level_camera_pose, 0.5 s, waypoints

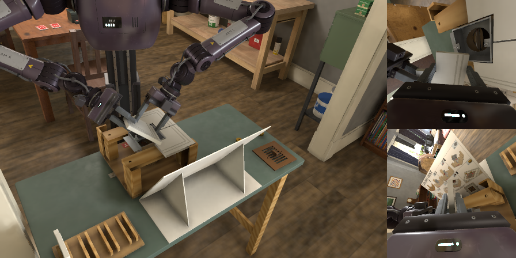R -153 586 738, 85 42 -32, -52 76 -38, 20. L -107 630 799, -52 77 -38, 78 61 16, 76. Base. Camera 846, 5 62 78, 100 -8 0
R462647434585542468448576462020 L473657450448577462578561516076 B500500500

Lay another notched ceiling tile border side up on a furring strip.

R460646435585542468448576462036 L473657450448577462578561516065
